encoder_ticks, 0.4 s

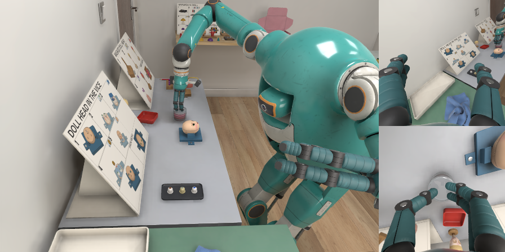R joints 44 109 -38 134 -90 65 167, 337 -368 813, 1 0 -100, 48 88 0, 15, tips 0 -17 144, 12 15 145, -12 17 145. L joints 26 51 60 108 -61 86 -147, 412 412 1118, 62 -79 -7, -73 -54 -41, 126, tips 0 75 145, 12 -74 147, -12 -74 147. Torso joints 401. Base. Camera 676 667 1346, -30 -81 -50, -94 33 3
2549,3286,1620,3571,1019,2784,3946,15,0,-17,144,12,15,145,-12,17,145,2345,2628,2734,3281,1355,3030,376,126,0,75,145,12,-74,147,-12,-74,147,401,0,0,2048

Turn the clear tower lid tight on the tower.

2569,3335,1641,3582,1080,2787,3931,44,0,-36,147,12,35,147,-12,35,148,2345,2628,2734,3281,1355,3030,376,126,0,75,145,12,-74,147,-12,-74,147,401,0,0,2048
